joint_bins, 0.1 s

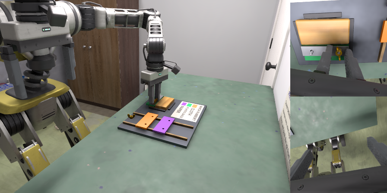R joints 114 57 -94 122 -70 97 -114, 346 -207 244, 0 0 -100, 0 -100 0, 110. L joints 87 55 -103 116 -99 77 -130, 383 217 45, 0 0 -100, -21 -98 0, 26. Torso joints 376. Base. Camera 723 -470 397, -44 80 -41, 87 49 0

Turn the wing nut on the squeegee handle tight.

128 128 128 128 128 128 128 255 128 128 128 128 128 128 128 72 128 128 128 128
